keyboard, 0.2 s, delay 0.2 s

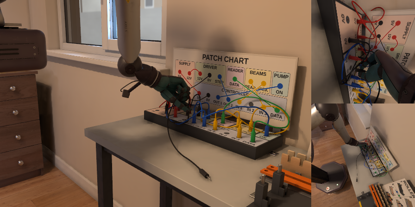R 106 256 946, 67 65 -36, 48 -1 88, 1, tips 14 35 125, 16 57 126, 7 45 65, -10 42 58, -21 41 53. Base. Camera 332, 0 25 97, 100 -1 0

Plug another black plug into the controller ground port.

> a1 x1
